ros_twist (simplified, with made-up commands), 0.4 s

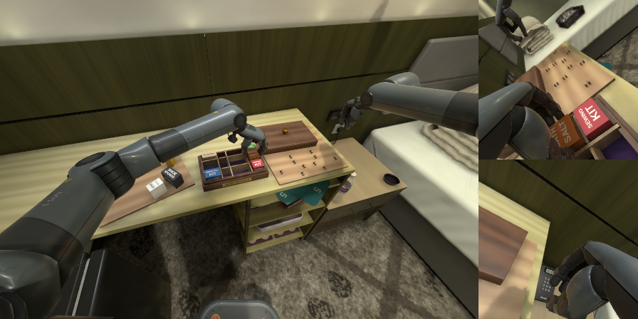R 729 -419 141, -1 1 -100, 100 0 -1, 13, tips 17 32 124, 25 62 125, 6 62 124, -13 40 66. L 633 -48 66, 0 0 -100, -28 96 0, 40, tips 17 -16 123, 26 -73 124, 6 -73 124, -14 -43 56. Base. Camera 130 1 560, 69 1 -73, 2 -100 0

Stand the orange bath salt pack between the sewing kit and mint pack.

right_twist: {linear: {x: 0.000, y: 0.000, z: 0.000}, angular: {x: 0.00, y: 0.00, z: 0.00}}
right_gripper: {position: 0.013}
right_thumb: {thumb_x: 0.000, thumb_y: 0.000, thumb_z: 0.000}
right_index: {index_x: 0.000, index_y: 0.000, index_z: 0.000}
right_middle: {middle_x: 0.000, middle_y: 0.000, middle_z: 0.000}
right_ring: {ring_x: 0.000, ring_y: 0.000, ring_z: 0.000}
left_twist: {linear: {x: 0.000, y: 0.001, z: -0.005}, angular: {x: 0.00, y: 0.00, z: 0.00}}
left_gripper: {position: 0.038}
left_thumb: {thumb_x: -0.003, thumb_y: 0.019, thumb_z: 0.001}
left_index: {index_x: 0.000, index_y: -0.012, index_z: 0.001}
left_middle: {middle_x: 0.000, middle_y: -0.008, middle_z: 0.001}
left_ring: {ring_x: 0.000, ring_y: 0.000, ring_z: 0.000}
cmd_vel: {linear: {x: 0.000, y: 0.000}, angular: {z: 0.000}}
